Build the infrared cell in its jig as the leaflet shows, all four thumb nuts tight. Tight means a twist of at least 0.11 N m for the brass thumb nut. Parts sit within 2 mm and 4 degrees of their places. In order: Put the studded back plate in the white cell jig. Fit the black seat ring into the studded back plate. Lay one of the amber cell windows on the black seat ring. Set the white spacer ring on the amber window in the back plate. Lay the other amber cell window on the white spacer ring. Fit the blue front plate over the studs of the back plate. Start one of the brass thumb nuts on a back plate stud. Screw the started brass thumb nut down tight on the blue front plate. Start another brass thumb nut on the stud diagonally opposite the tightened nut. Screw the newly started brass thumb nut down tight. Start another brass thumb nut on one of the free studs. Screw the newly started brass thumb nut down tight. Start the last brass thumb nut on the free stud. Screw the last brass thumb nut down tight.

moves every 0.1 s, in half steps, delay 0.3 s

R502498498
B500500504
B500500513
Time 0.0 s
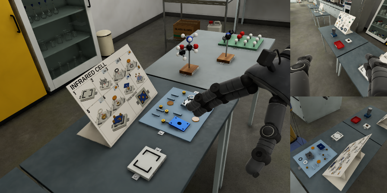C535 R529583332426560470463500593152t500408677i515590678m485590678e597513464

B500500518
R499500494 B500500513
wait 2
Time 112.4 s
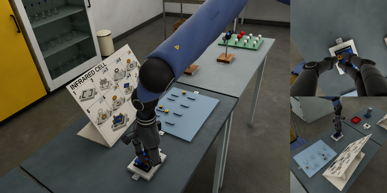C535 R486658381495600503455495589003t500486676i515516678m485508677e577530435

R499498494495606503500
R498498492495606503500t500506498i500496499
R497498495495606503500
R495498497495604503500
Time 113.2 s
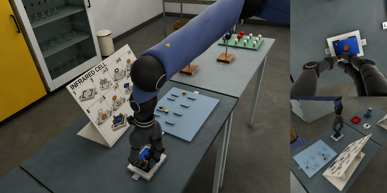C535 R485658378494600503585503552003t500487677i515516678m485508677e574547441

R496498503496602503500
R497500505495600503500e495528497
R499500506495598503500
R499498506496596503500e500516500
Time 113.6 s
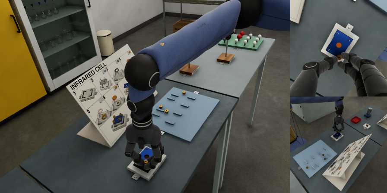C535 R483658378495600503597506478003t500486677i515516678m485508677e573555441

R501498506496596503500e500508498
R501498506495596503500e497504496
R502498508495596503500e500502502
R504498507495596503500e500502502
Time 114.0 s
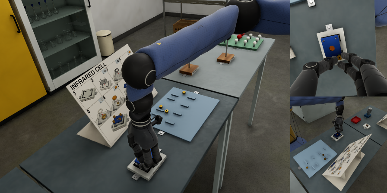C535 R482658379495600503557505418002t500487677i515516678m485508677e573559442

R505498505494596501500e500504500
R505498505494596501500e500506502
R507498505495596503500e498504500
R507498503496594503500e500502500
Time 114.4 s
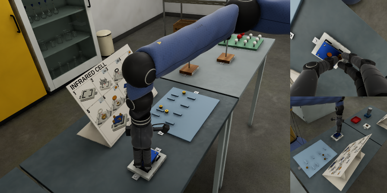C535 R482658381495600503480502402002t500488676i515517678m485508677e573559443

R507498503496592503500e500502500
R508498500495592503500e501502504
R508498500495592503500e501502504
R508498498495592503500e501506504
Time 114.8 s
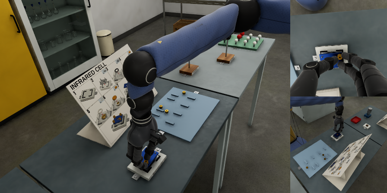C535 R483658382495600503421498439002t500488676i515517678m485508677e573559444

R508498498495592503500e498506498
R508498498494590501500e500502500
R505498497496582501500e501488496
R505498497496572503500e500468492
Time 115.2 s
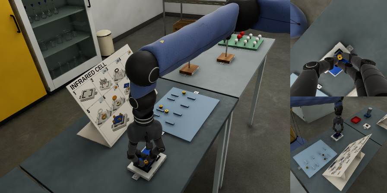C535 R485658382495600503400495495002t500488676i515517679m485508677e574559445

R504498497498546502500e500470490
hold
hold
R502496500500500500500
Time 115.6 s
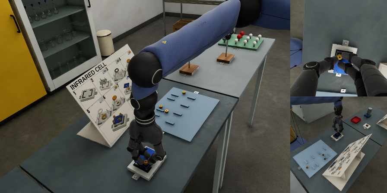C535 R486658381495600503415494552002t500488676i515517678m485508677e574554445

hold
hold
Rt500503499e499494494
R502496500500496500500t500501500i500498500
R501494496500482500500t500499500i500501500e501484494
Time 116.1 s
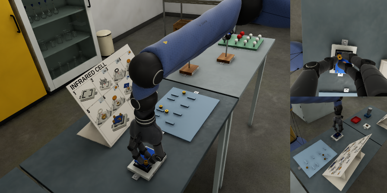C535 R486658382495600503415494553002t500488676i515517678m485508677e574553445

R501492494502462500500t500498500i500502500m500502500
R502488491504434499500t500497499i500503499m500504500
R502490491505412497500t500497500
R501494496505402497500t500497500m500505500e500468480
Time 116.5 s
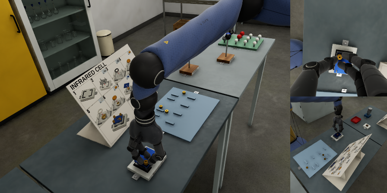C535 R486657381495600503411494544004t500487677i515518679m485508677e574551444

R500496500505400497500i500498500m500505500
R498496502505398497500t500498500i500496500m500505501e505464485
R500496502505398497500
R500496502505398497500
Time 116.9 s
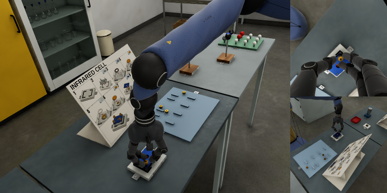C535 R485656381495600503404496471011t500483676i515520678m485513677e575542441

R498496500505396497500e505464476
R496498499505394497500
R496496499506394499500e506460470
R498496498506394499500
